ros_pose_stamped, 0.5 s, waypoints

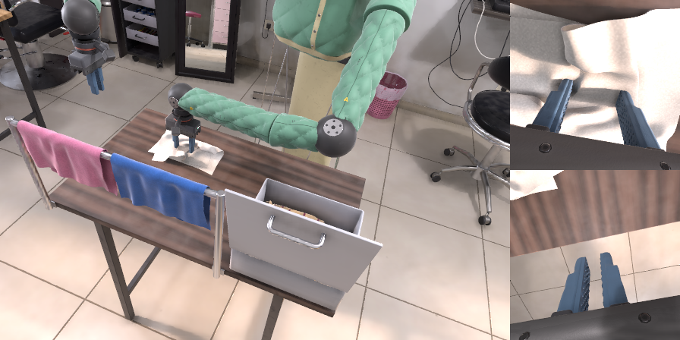R 817 -303 1032, 0 0 -100, 96 28 0, 14. L 626 -155 775, 0 0 -100, 28 -96 0, 49. Camera 1330 587 1653, -62 -38 -69, -60 80 10
right_pose: {position: {x: 0.8168, y: -0.3032, z: 1.0322}, orientation: {x: -0.599, y: -0.801, z: -0.001, w: 0.002}}
right_gripper: {position: 0.0139}
left_pose: {position: {x: 0.6257, y: -0.1545, z: 0.7747}, orientation: {x: 0.990, y: 0.142, z: 0.002, w: 0.000}}
left_gripper: {position: 0.0495}

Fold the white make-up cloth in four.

right_pose: {position: {x: 0.8129, y: -0.3042, z: 1.0273}, orientation: {x: -0.599, y: -0.801, z: -0.001, w: 0.002}}
right_gripper: {position: 0.0499}
left_pose: {position: {x: 0.6259, y: -0.1547, z: 0.7919}, orientation: {x: 0.990, y: 0.142, z: 0.002, w: 0.001}}
left_gripper: {position: 0.0496}
